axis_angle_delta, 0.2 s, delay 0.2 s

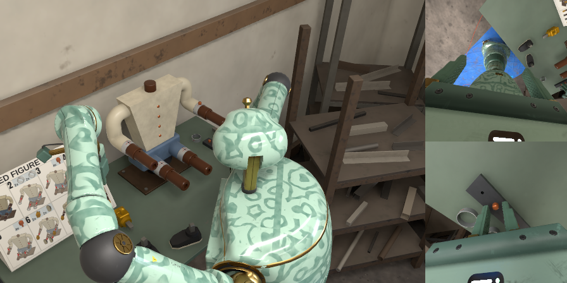R 87 -682 40, 0 0 -100, 90 43 0, 25. L 403 83 512, 0 0 -100, 0 -100 0, 110. Base. Camera 29 788 1268, 11 -78 -61, -99 -15 2

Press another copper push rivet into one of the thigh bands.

right position: -0.1 0.0 -0.8; rotation: -0.94 0.00 -0.34 0.2
left position: 0.0 0.0 0.0
base: 0.0 0.0 0.0
